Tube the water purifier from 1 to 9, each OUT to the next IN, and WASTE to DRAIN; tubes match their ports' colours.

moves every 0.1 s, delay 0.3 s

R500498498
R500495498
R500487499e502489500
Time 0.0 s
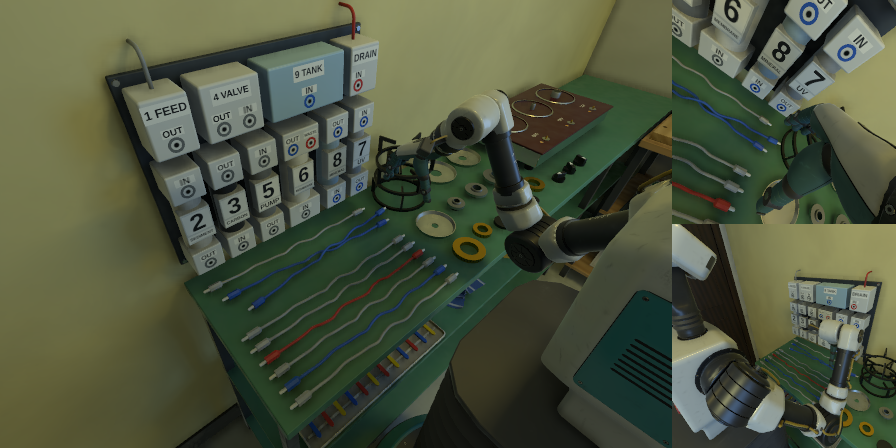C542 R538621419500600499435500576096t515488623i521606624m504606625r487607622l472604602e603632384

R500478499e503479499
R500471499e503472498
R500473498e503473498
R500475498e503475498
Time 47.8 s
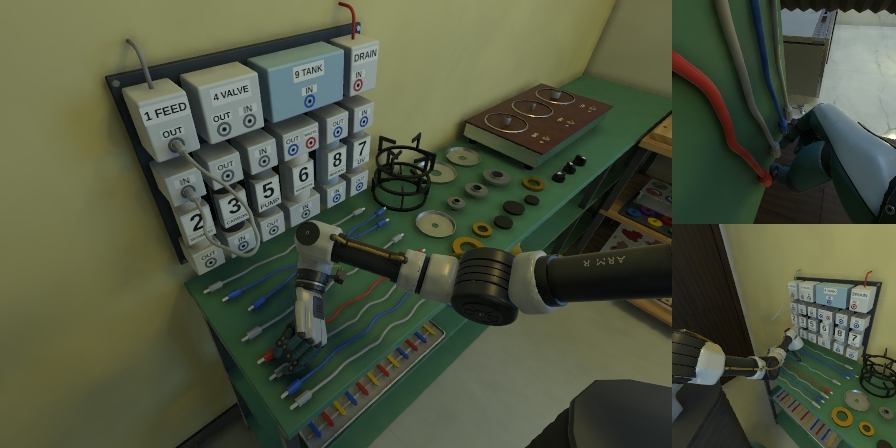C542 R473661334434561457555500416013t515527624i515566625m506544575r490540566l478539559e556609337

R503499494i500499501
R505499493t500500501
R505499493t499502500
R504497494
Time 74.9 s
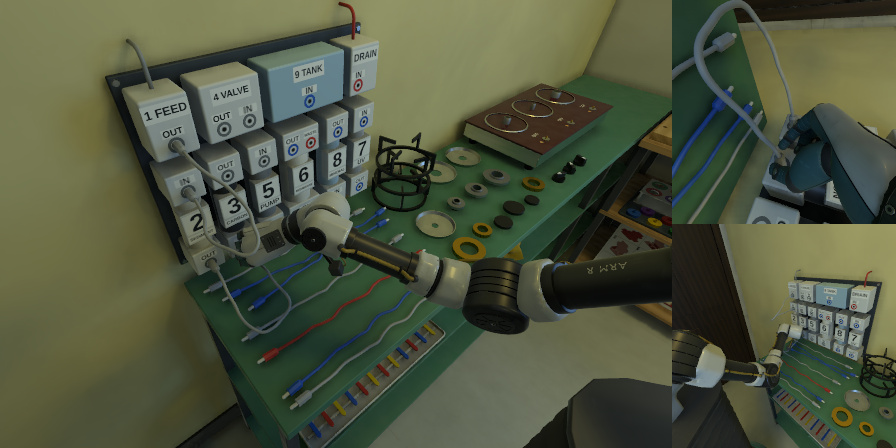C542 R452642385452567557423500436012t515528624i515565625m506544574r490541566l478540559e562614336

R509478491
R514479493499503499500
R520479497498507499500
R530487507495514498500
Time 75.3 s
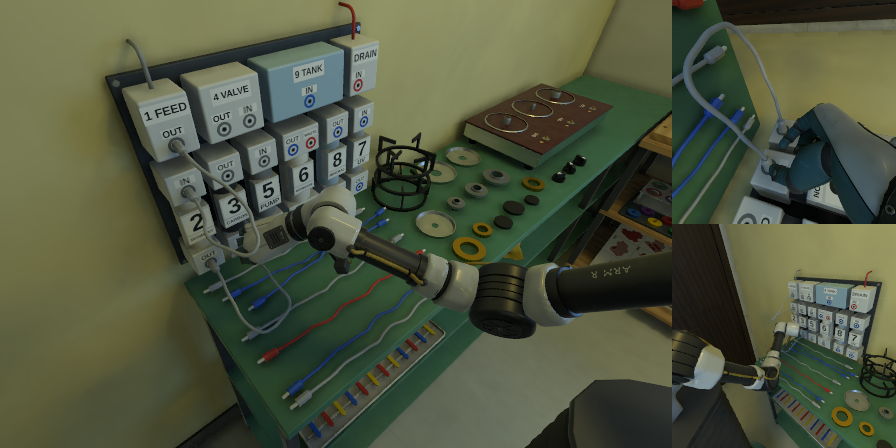C542 R455635381452567557423500436012t515528624i515566625m506544574r490541566l479539560e564616335

R539496517494521497500
R548504526493527496500
R552507529493531497500
R554508530493532498500
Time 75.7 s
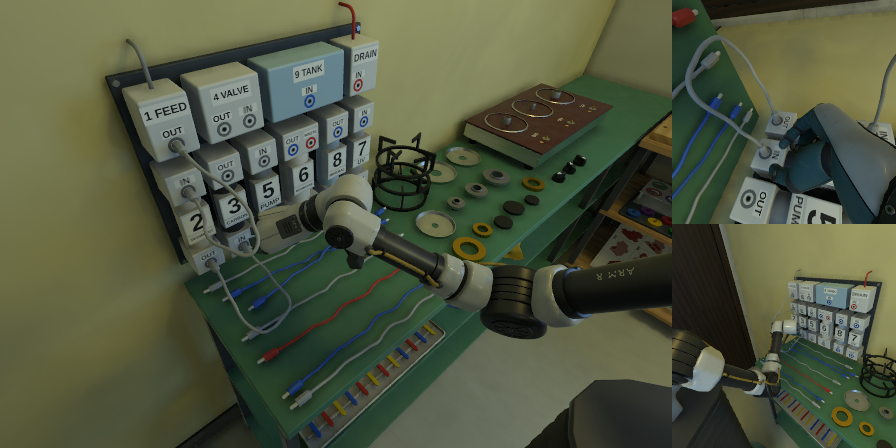C542 R467630384465572560413499451012t515528624i515565625m506544574r490541566l479539560e572619337

R555509529494532498500
R557509529495532498500
R559509528496534499500
R559509527496534499500
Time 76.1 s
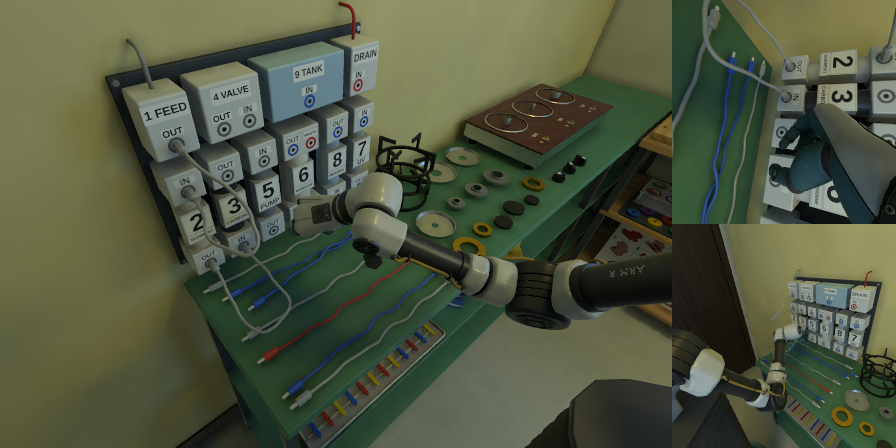C542 R487633395491578562401499486012t515528624i515565625m506544574r490541566l479539560e582620341

R558509526497535500500
R557509526498535500500
R555512524499533501500
R545519520500527501500
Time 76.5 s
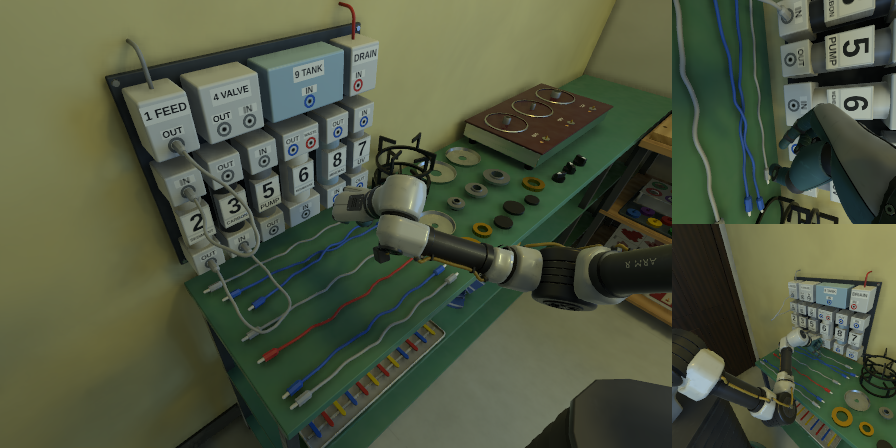C542 R514638409522582553408501538012t515528624i515565625m506544574r490541566l479539560e599617350

R533527514501520501500
R519530507501512500500
R508527502
R501515499
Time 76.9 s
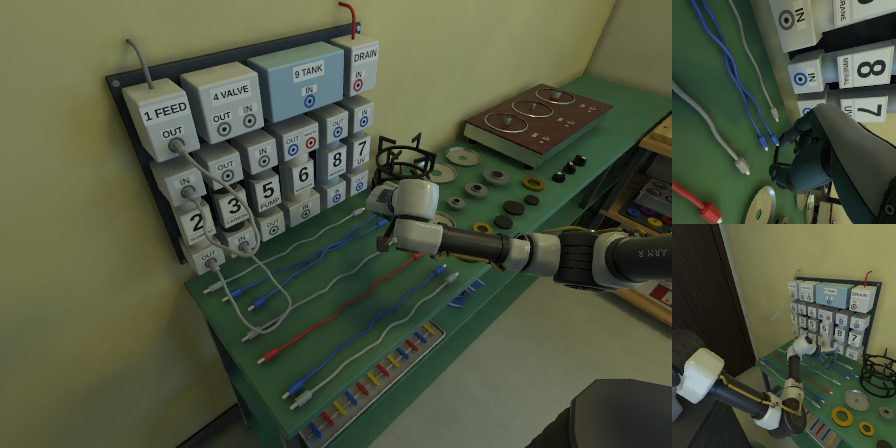C542 R533646417539583540429500570012t515528624i515565625m506544574r490541566l479539560e607614354

hold
hold
hold
hold
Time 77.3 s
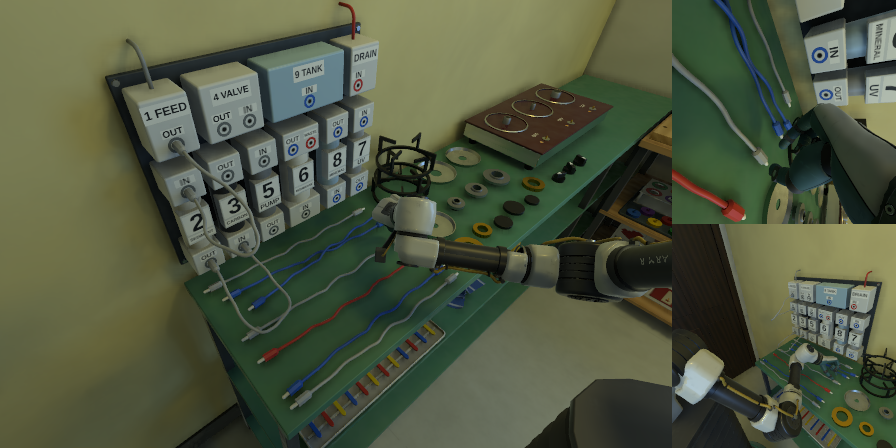C542 R535654418541583539432500573012t515528624i515565625m506544574r490541566l479539560e607617351

hold
R499498500
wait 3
R499502498503500496500
R499506498507500491500
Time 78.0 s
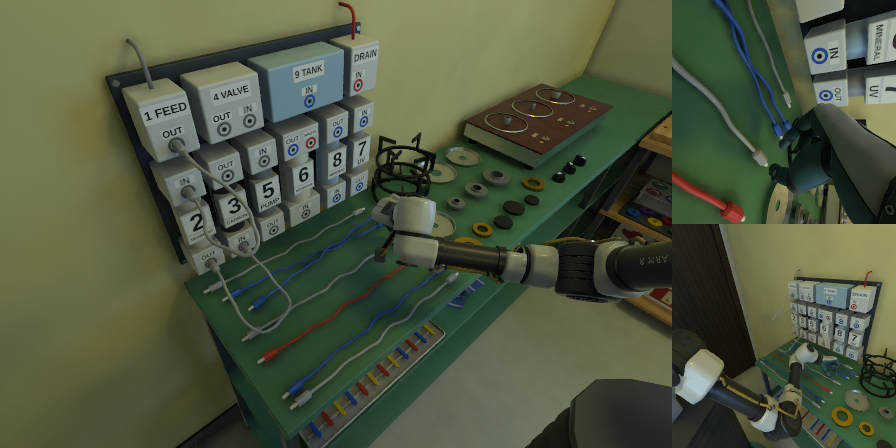C542 R535654418541583539432500573012t515528624i515565625m506544574r490541566l479539560e606617351

R498509497510501488500
R498510498512501487500
R499513498511500488500
R500514498508500491500
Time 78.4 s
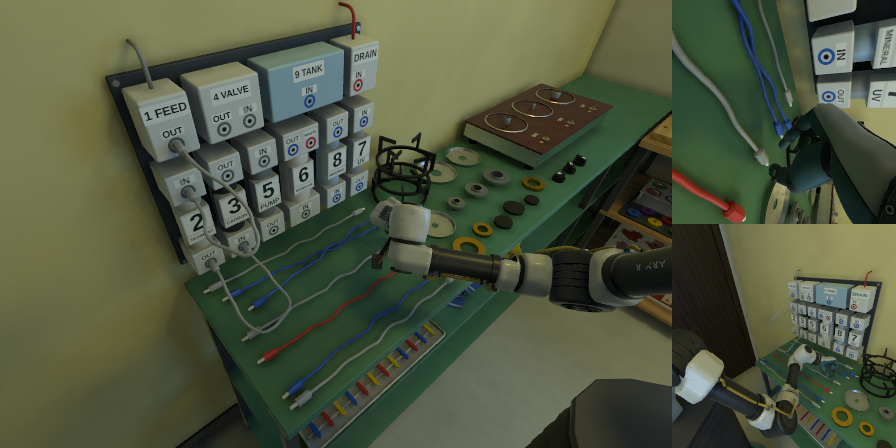C542 R535656418547577543432500573012t515528624i515565625m506544574r490541566l479539560e603619348

R501513499505500495500
R501511500502500498500
R501507500
hold
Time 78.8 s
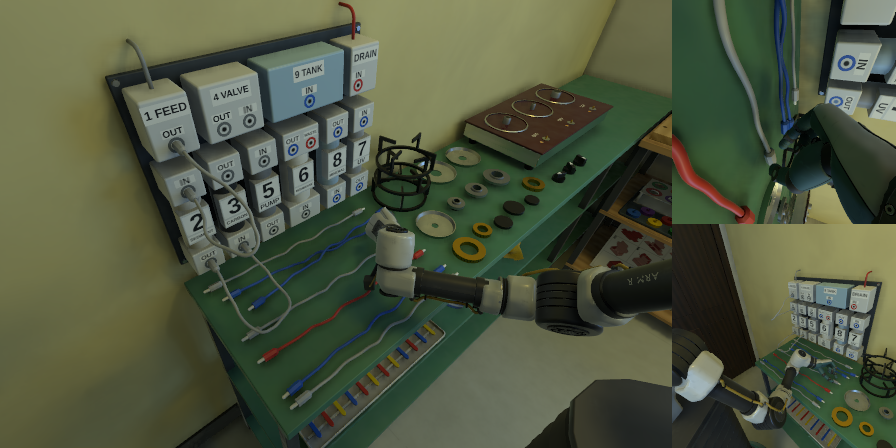C542 R535661418558562553432500574012t515528624i515565625m506544574r490541566l479539560e594624339

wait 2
Rt500505500i500495500
hold
Rt500505500i501494500
Rt500505500i501494500
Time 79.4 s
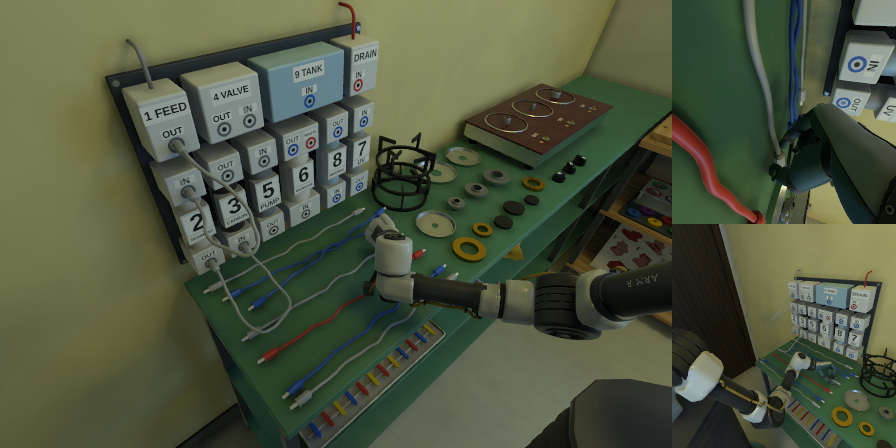C542 R535664418558562553432500574012t515528624i515565625m506544574r490541566l479539560e594624338

Rt500501499i500498499
Rt501506498i501493497m500499499r500500499l500500499
Rt501512496i502488495m500500497r500500497l500500497
Rt501510497i502491497
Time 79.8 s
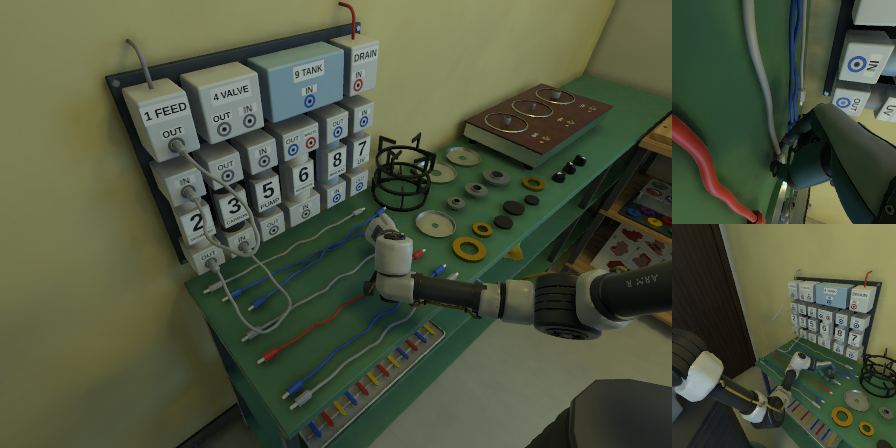C542 R535664418558562553432500574005t515532625i516560626m506544574r490541566l479539560e594624338

Rt500506498i500495499m500500497r500500497l501500497
Rm500500497r500500497l501501497
Rm500500497
Ri501494498m500500497r499500497l500501498
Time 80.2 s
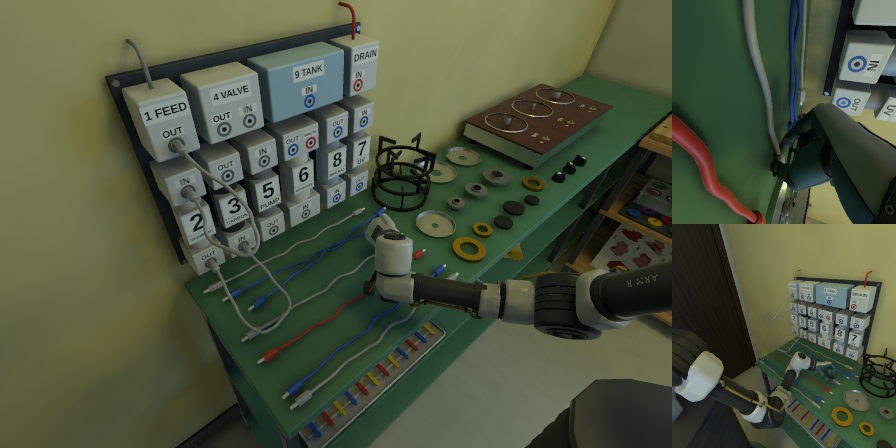C542 R535664418558562553432500574004t515533624i516559625m506544572r491540563l479539557e594624338

hold
R500496499t501508498i501493497m500500497r499501498l500501499
R500486499t501511497i501490497m500500497l500501498
R501474499m500500497r500501498
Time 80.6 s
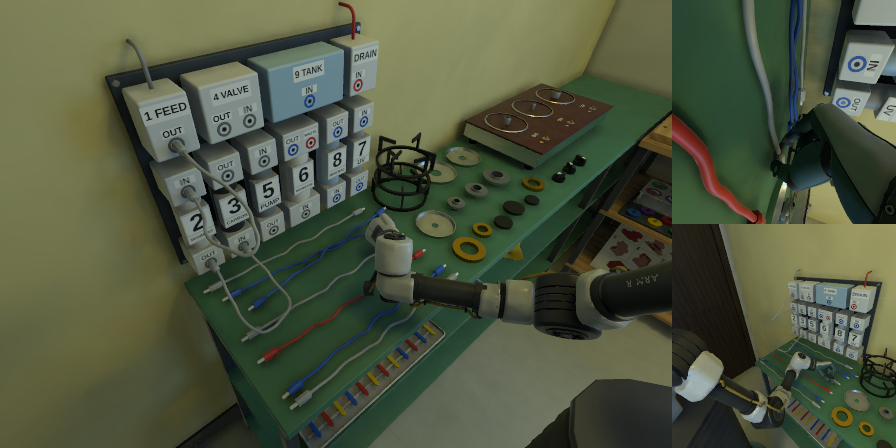C542 R535664418558562553432500574004t515532624i516559625m507544569r490540560l479540554e594624338

R502463500501500499500t501511497i502490497m500500497r500501498l500501498
R505455502502499497500m500501498
R509447506503498493500r500501499
R513441509504497489500
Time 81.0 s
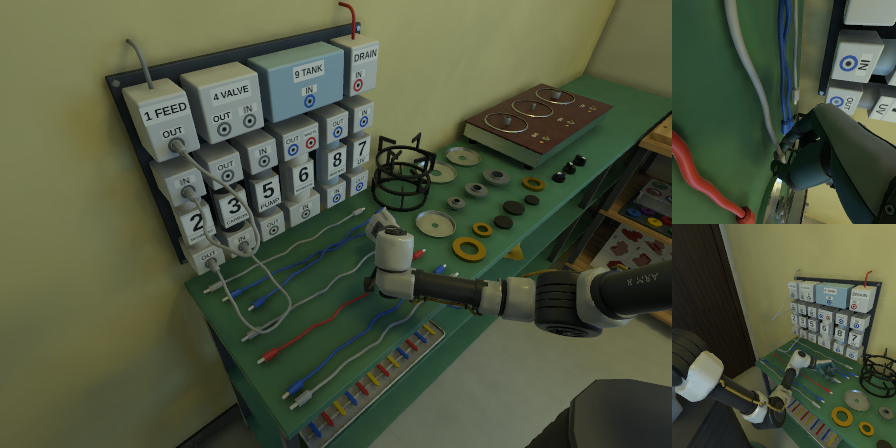C542 R535657418558562553432500574004t515533624i516559625m507544565r490541558l478541552e596623341

R514437510505496487500
R513434509505495486500
R510432507504493485500
R507431505504492486500
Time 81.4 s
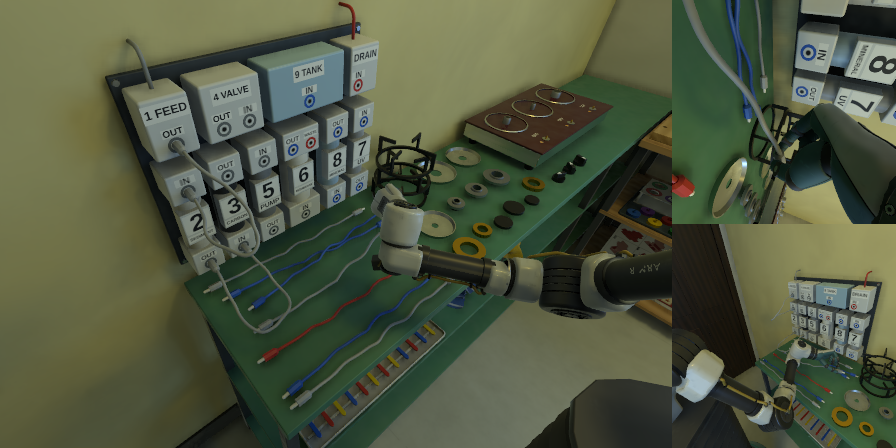C542 R539639421561555557430503572004t515533624i516559625m507545563r490542556l478542551e599620347

R503432503503491487500
R500432501503489487500
R497431498503488487500
R496432495504488488500
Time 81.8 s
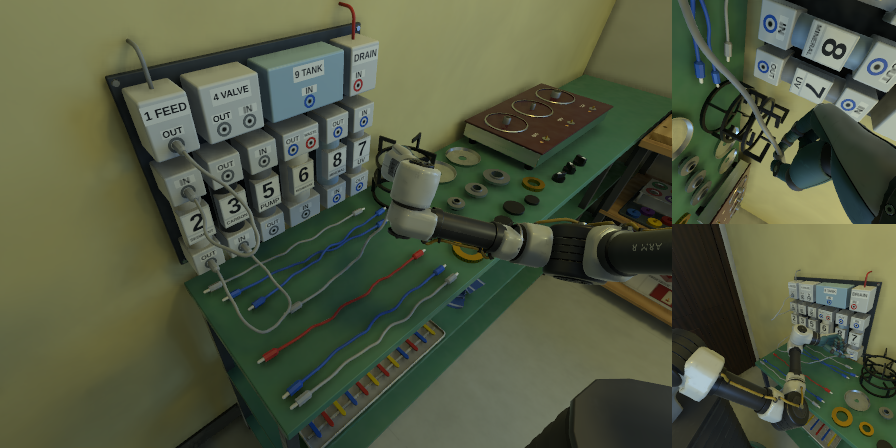C542 R543608425564536568425514564004t515533624i516559625m507545563r490542556l478542551e603608361

R495431493505489489500
R493433492504488490500
R485445493499484491500
R475462495493479492500
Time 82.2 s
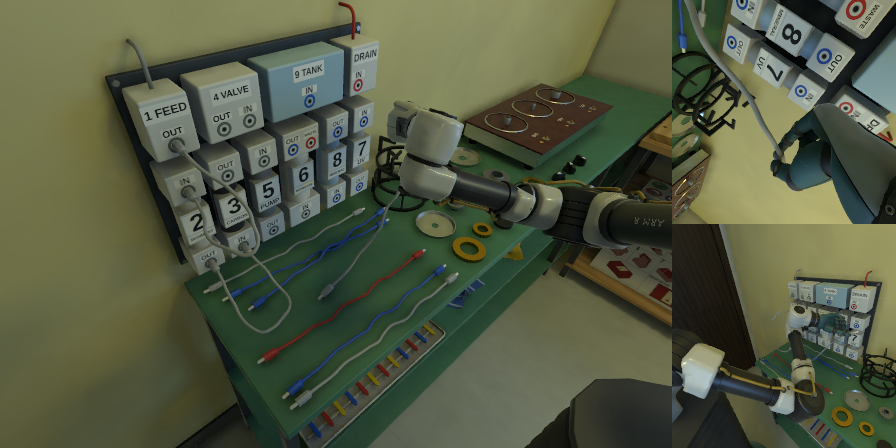C542 R542580425557522579418524552004t515533624i516559625m507545563r490542556l478542551e602596371

R464491495486475493500
R457516493481474494500t502513496i501487495m500500499r500501499
R452532487478473496500t503516495i502485494
R449536482478474499500t503518494i503483493
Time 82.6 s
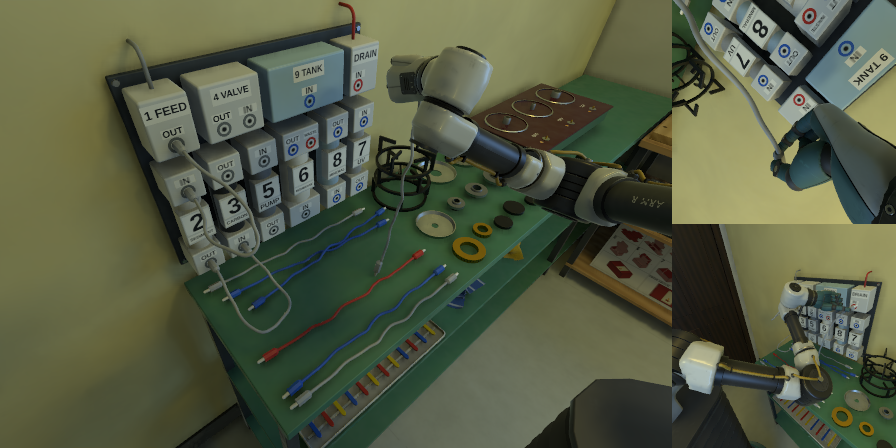C542 R536562424542518589413534534004t515533624i516559625m507545563r490542556l478542551e598589374

R449534477479474504500t502521492i503481492
R449531474479476508500t502523491i504479491
R449527470480478512500t502524491i504478490
R449523467481481515500
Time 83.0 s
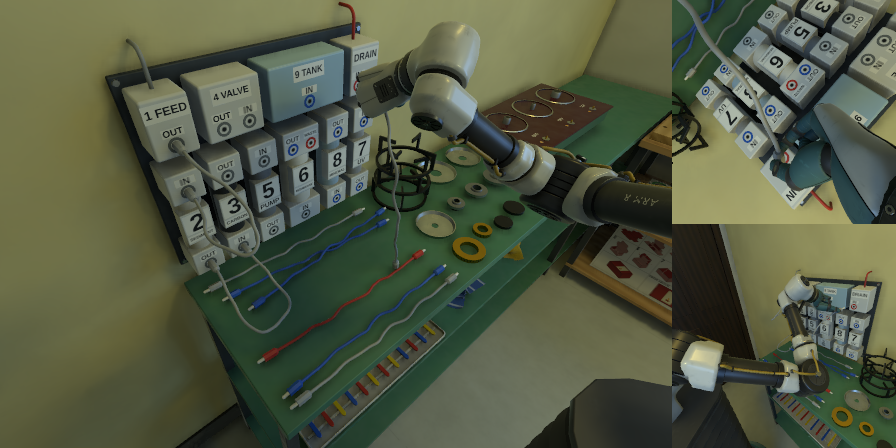C542 R517573419510541591411544490004t517533624i516558625m507545563r490543556l478542551e591590373

R449520464482484517500i504477490
R450517461483487519500
R452515457484491519500
R454514455484493519500
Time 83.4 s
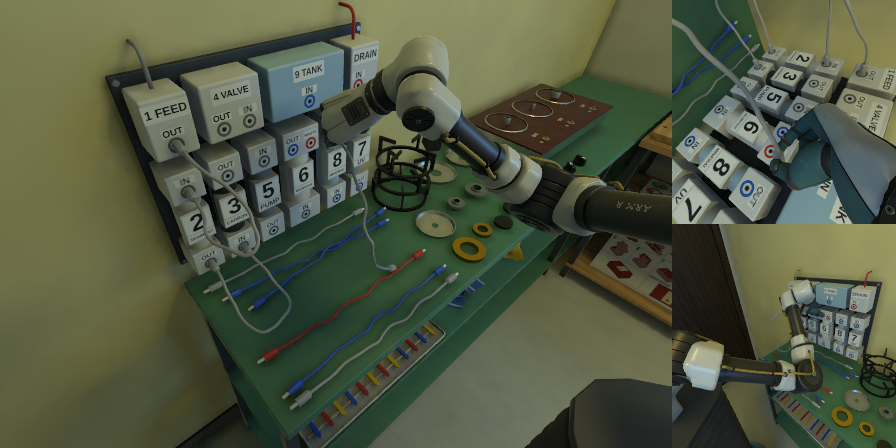C542 R495585407477563574415524453003t516534624i518558625m507545562r490543556l478542551e587594370

R456512456485495518500t502520493i504480492
R459509461487497517500t502522491i504478490
R463505477490499513500t502520492i503480491
R468502493494500509500t502513496i499487495
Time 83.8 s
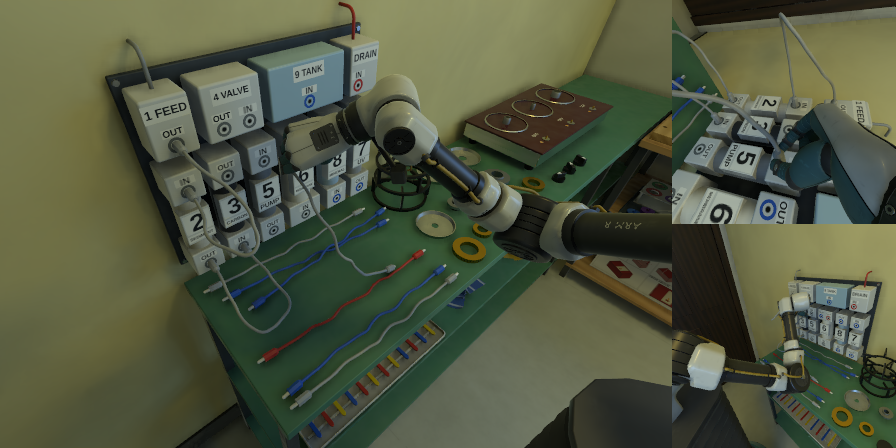C542 R472593387448569551422486439003t516534624i516558625m507545562r490543556l478542551e577606357

R476499507497500504500t503510497i500490497
R484499512t503513496i502488496
R493498509t502512496i502489496
Rt501511497i502490497
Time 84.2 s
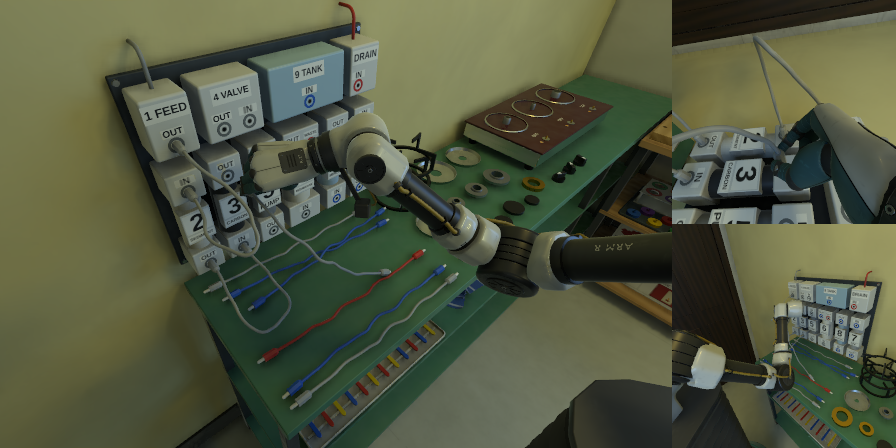C542 R458595379437566542427468440004t515533624i516558625m507545562r490543556l478542551e570609349

hold
hold
hold
hold
